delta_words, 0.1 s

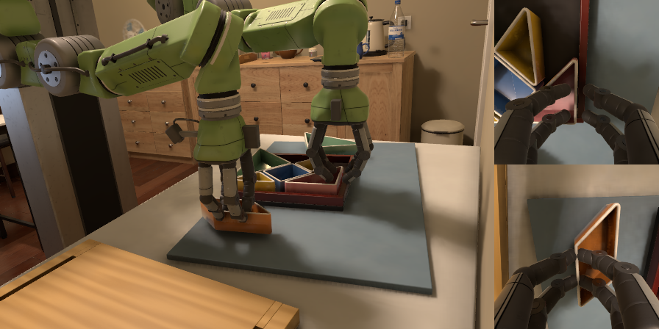R -47 263 540, 0 100 0, 34 0 94, 0, tips 18 -6 145, 18 7 146, -18 8 146, -18 -5 146. L 139 254 645, -2 100 1, 94 2 -35, 14, tips 19 15 147, 18 -15 147, -18 -15 147, -18 15 147. Base. Camera 318, -3 33 94, 100 9 0

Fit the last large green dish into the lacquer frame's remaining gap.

R right 1 up 31 away 1 tipaway 0 open 1t500531478i500456464m500457465r500544463 L left 1 up 19 away 1 ccw 1 open 2t500502500i500498500m500498500r500502500
